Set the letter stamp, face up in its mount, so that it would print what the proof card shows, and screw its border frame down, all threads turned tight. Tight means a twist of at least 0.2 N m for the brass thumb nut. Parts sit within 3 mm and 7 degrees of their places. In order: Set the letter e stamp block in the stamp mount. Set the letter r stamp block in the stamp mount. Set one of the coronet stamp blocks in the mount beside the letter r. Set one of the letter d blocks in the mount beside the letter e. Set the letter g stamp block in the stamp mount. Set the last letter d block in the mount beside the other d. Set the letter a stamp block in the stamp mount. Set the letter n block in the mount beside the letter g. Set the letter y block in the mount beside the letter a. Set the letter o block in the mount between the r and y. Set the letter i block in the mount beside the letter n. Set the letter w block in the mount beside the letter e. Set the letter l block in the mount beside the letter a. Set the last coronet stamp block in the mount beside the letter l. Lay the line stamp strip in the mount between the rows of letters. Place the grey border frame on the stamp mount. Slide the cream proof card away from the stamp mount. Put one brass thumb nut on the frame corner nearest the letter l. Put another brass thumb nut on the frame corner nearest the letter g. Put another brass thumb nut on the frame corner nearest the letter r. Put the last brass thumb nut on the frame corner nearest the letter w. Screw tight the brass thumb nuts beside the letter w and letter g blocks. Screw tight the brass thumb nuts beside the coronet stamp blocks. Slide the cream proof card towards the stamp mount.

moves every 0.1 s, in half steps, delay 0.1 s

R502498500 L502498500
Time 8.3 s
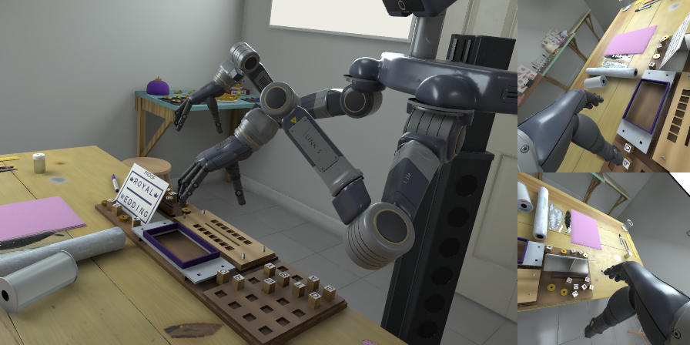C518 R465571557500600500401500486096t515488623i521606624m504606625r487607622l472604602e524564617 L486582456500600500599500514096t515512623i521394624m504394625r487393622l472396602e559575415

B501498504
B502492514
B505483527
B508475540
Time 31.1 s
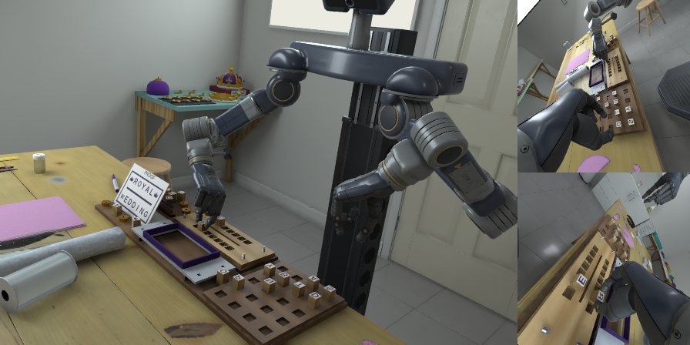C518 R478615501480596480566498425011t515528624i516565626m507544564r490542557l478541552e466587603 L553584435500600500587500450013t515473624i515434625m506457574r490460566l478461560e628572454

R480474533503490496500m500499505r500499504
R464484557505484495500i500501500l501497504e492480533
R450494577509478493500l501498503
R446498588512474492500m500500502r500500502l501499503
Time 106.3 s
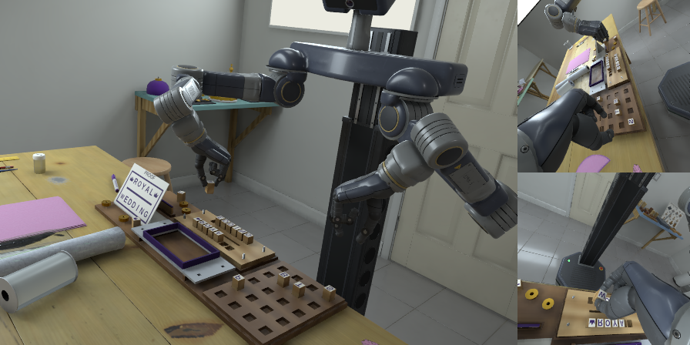C518 R481598514493599513587500549005t515533624i515562626m507544565r490542558l478542552e454540566 L553584435500600500587500450014t515473624i515433626m507456574r490460566l479461559e629571454

R520558501500460500500e515520462 L499498504e498500500
R514556502498474500500e510526477
R508552503498486500500 Le498500500
R504538503
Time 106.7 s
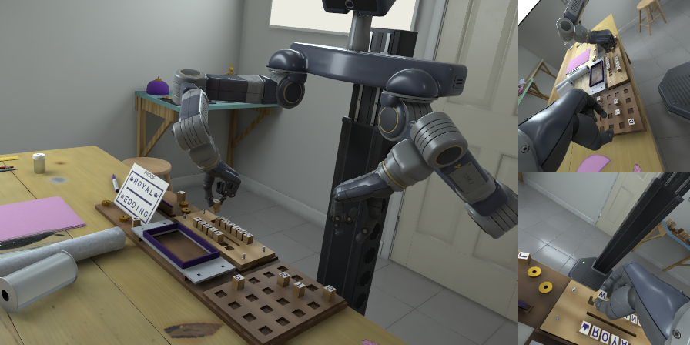C518 R484610514491599511575500567005t515533624i515562626m507544565r490542558l478542552e456544560 L552584435500600500587500450014t515473624i515433626m507456574r490460566l479461559e628572454

R502524502
R502514502
hold
hold
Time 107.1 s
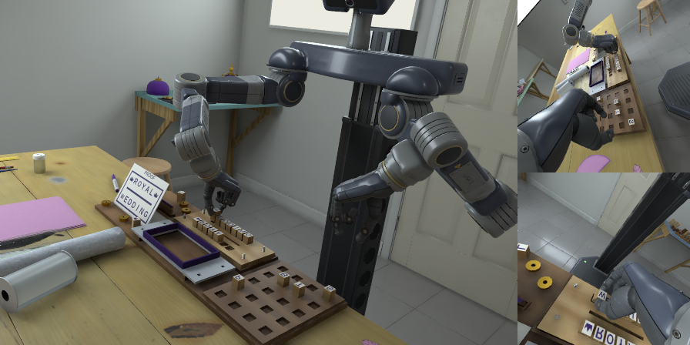C518 R484614514491599510574500567005t515533624i515562626m507544565r490542558l478542552e457546559 L552584435500600500587500450014t515473624i515433626m507456574r490460566l479461559e629571454

hold
R497502504503500496500
R495506503503502492500
R498508502503502492500
R500508502
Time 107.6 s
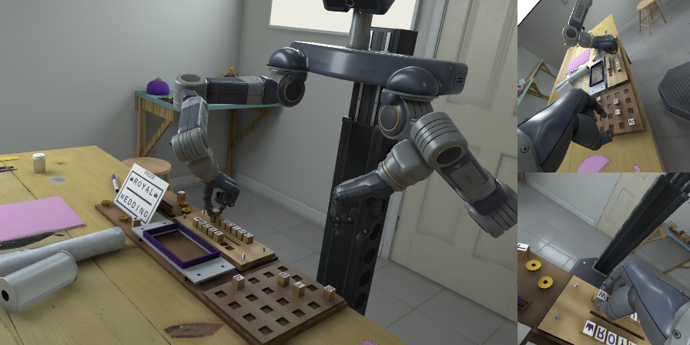C518 R484615514494599512575496566005t515533624i515562626m507544565r490542558l478542552e457547559 L553584435500600500587500450014t515473624i515433626m507456574r490460566l479461559e629571454

R502510502
R500510502
R500506502
hold
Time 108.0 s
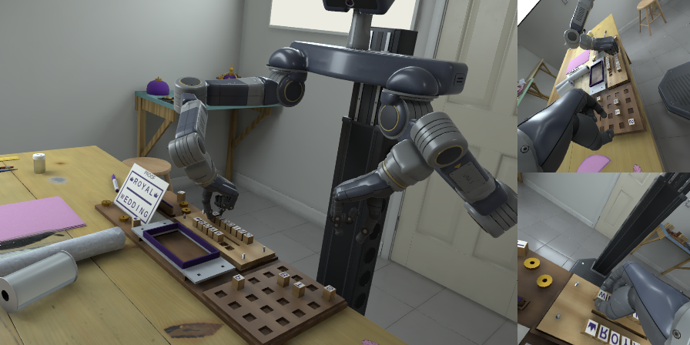C518 R484617514495599513575495566005t515533624i515562626m507544565r490542558l478542552e457549558 L553584435500600500587500450014t515473624i515433626m507456574r490460566l479461559e629571454

hold
R500502502t501505499i501494499r500501499
Rt500502500i500498500r500501500
Rt500499500i500501500r500499500
R501496504t500498500i500502500r500499500
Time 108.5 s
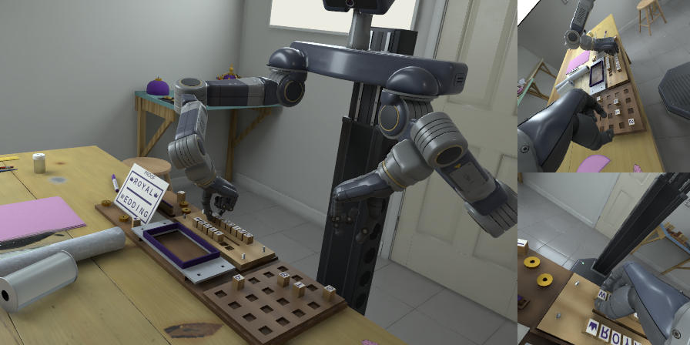C518 R484617514495599513575495566006t515533624i515562626m507544565r490542558l478542552e458549558 L553584435500600500587500450014t515473624i515433626m507456574r490460566l479461559e629571454

R501486504t500496500i500503500
R497476506500502500500t500496500i500503500
R484472522498516500500m500500502r500500502l500499501
R471476542496532499500i500501499m500498504
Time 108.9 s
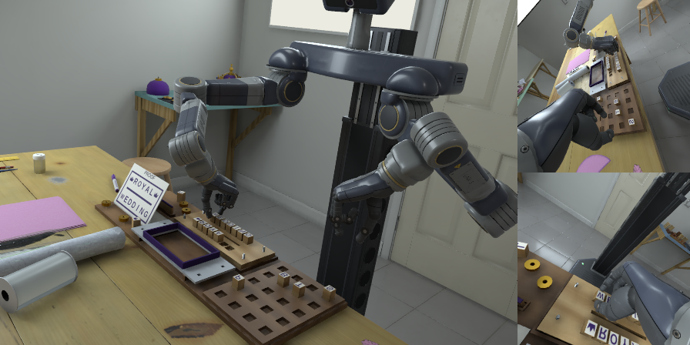C518 R483614515495599513576495565011t515529624i515566626m507544565r490541558l478542552e456547562 L553584435500600500587500450014t515473624i515433626m507456574r490460566l479461559e629571454

R452486567492552499500m500497504r500499506l501498503e464498618
R439494583490566498500m500498504l501499503e468496651
R435498592490572500500m500500502r500499504e484500664
R435500592492574501500m500500502r500500502l500500502e504504663
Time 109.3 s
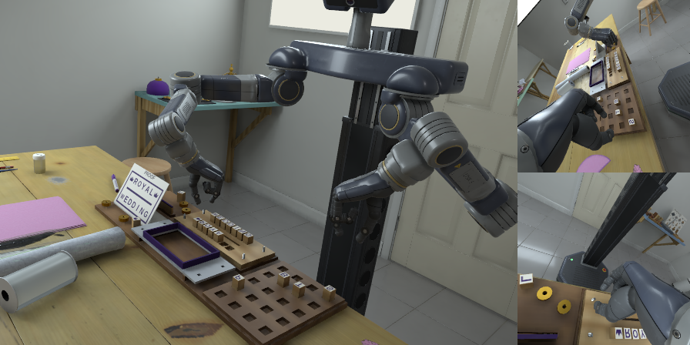C518 R472612529500600508596498528011t515528624i516566625m507541570r490540563l479540555e449547593 L552584435500600500587500450014t515473624i515433626m507456574r490460566l479461559e629572454

R436498590492574501500m500500502r500500502e523506652
R438500587493570503500l500500502e537502640
R451502571493556503500m500501502e537502604
R467504549495538503500r500500501l500500502
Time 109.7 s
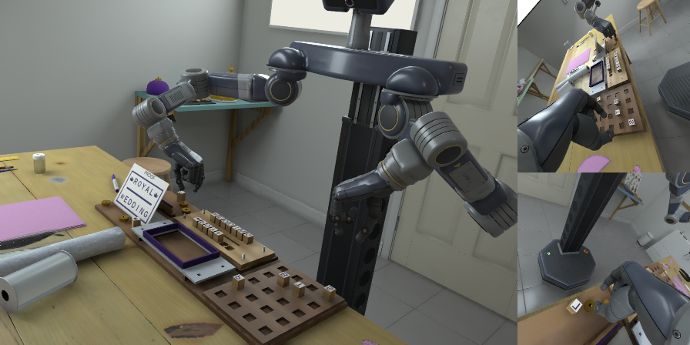C518 R458612548501600501597500475011t515528624i516567625m507541572r490540565l478540557e456547623 L552584435500600500587500450014t515473624i515433626m507456574r490460566l479461559e629572454

R483506526498520502500
R495506507m499501501
hold
Rm500501501
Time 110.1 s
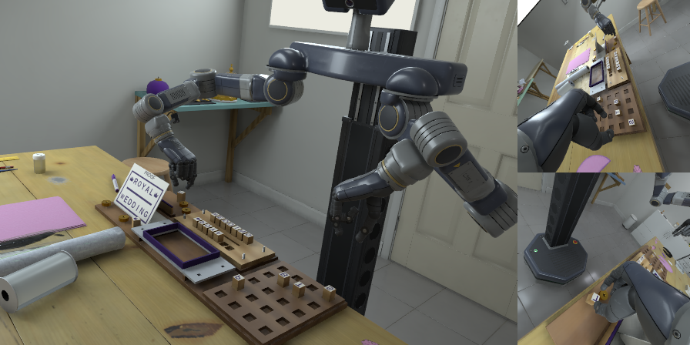C518 R455613552500600500593500462012t515528624i516567625m506543573r490540566l478540559e458548627 L552584435500600500587500450014t515473624i515433626m507456574r490460566l479461559e628571454

R502500502m500501501
hold
hold
R502508502
R502516502
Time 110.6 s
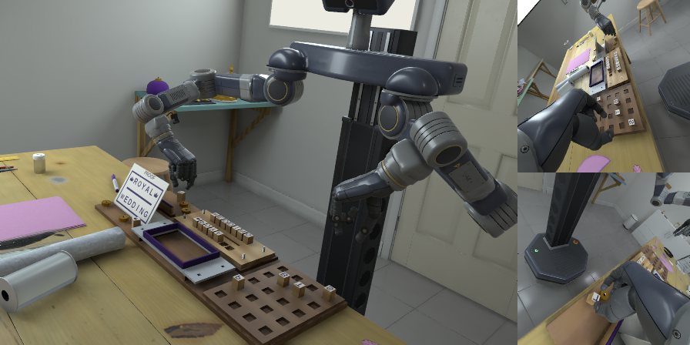C518 R455613552500600500593500463012t515528624i516567625m506544574r490540566l478540559e459549627 L552584435500600500587500450014t515473624i515433626m507456574r490460566l479461559e628571454

R502522502
R502524500t500504500i499497500
R500520500t500505500i500496500
R500512500t500505500
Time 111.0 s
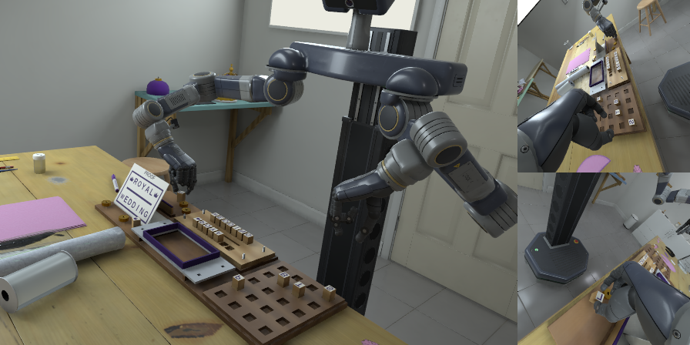C518 R455618552500600500593500463010t515529624i515565625m506544574r490540566l478540559e459552627 L552584435500600500587500450014t515473624i515433626m507456574r490460566l479461559e628571454

R502506502t500503500i500496500
R502502502t500502499i500498499
Rt501506498i501494498m500500497r500500497l501500498
R500496500
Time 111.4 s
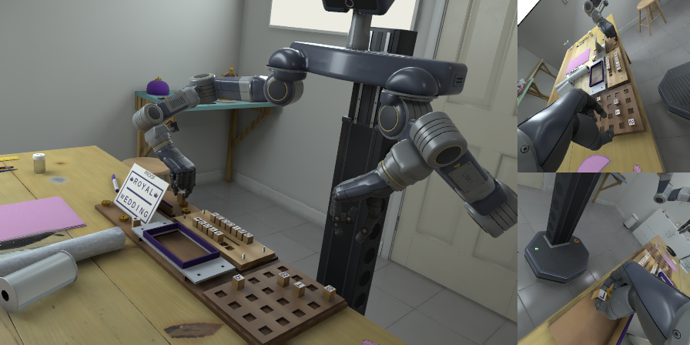C518 R455620552500600500593500463006t515532624i515563625m506544574r490540566l478540559e459552627 L552584435500600500587500450014t515473624i515433626m507456574r490460566l479461559e628571454

R502484500t501507499m500500497r500500497l501501497e496484497
R502470500m500500497r500500497
R504456499m500500497r500500497l500500498
R512450492t500506498i500494499m500500497r500500497l500500498
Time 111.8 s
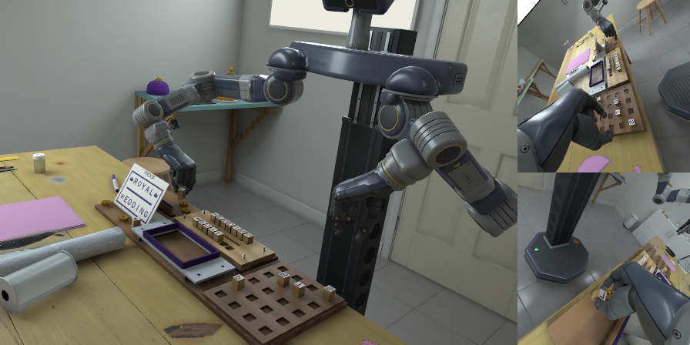C518 R455615552500600500593500463005t515533624i516562625m506544570r490540562l479540556e458549627 L552584435500600500587500450014t515473624i515433626m507456574r490460566l479461559e629571454

R532454469e489480482
R548466447500502500500t500505498m500500497r500501498l500501498e484482473
R544480445500514500500e488494476
R535492449500530500500e494500487
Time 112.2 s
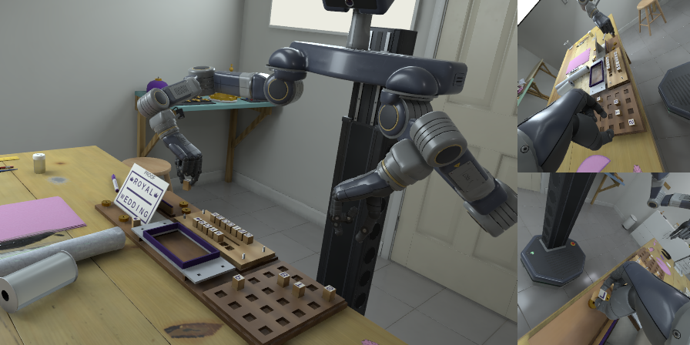C518 R462606544500600500592500461005t515533624i515562625m506544567r490540559l479541553e456545623 L552584435500600500587500450014t515473624i515433626m507456574r490460566l479461559e628571454

R534500441500552500500m500501498r499501498l500500499e498498498
R539500428500572500500e498488500
R537498425498576500500e495472493
R537498427498574502500e490450478
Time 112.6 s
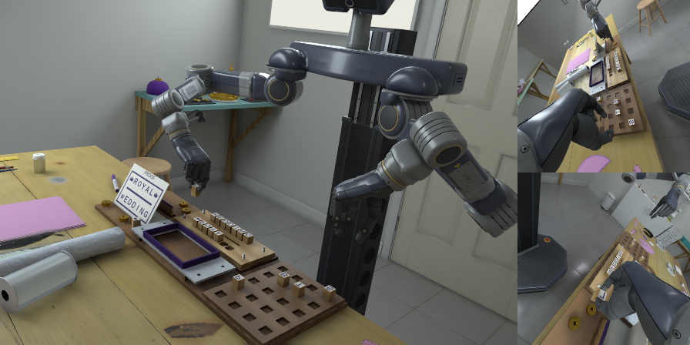C518 R470606530500600501567501426005t515533624i515562625m506545565r490541558l478541552e455542621 L552584435500600500587500450014t515473624i515433626m507456574r490460566l479461559e629572454

R534500435498568502500e487424457
R528500446498556502500
R522498455498546500500e491440444
R521498459498542500500e491472448
